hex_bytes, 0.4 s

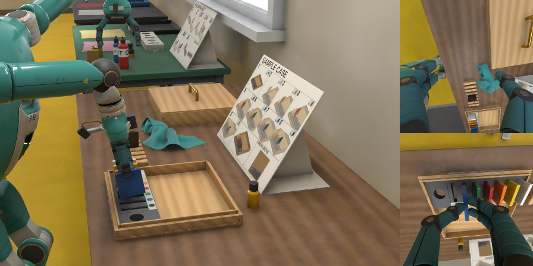R -168 522 1098, 14 98 10, -25 -6 97, 3, tips 0 -11 145, 12 8 146, -12 9 146. L -271 361 1759, 1 100 0, 100 -1 1, 110, tips 0 64 146, 12 -63 146, -12 -63 146. Base. Camera 638, 0 36 93, 100 0 0

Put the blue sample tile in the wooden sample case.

7FB7F981B80C7F2813FFE800800800800800800800800800800800800800800800206800800800800800800800800800800800800
